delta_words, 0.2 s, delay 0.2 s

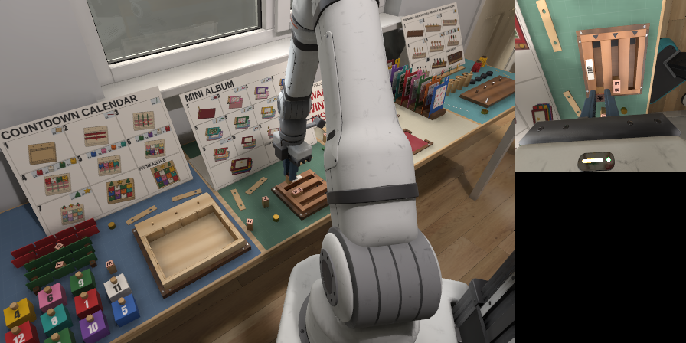R 77 598 685, 0 100 1, 56 1 -83, 15. Base. Camera 1416, -2 65 76, 100 3 0

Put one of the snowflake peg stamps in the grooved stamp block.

R left 3 down 15 near 1 close 8 B500500500
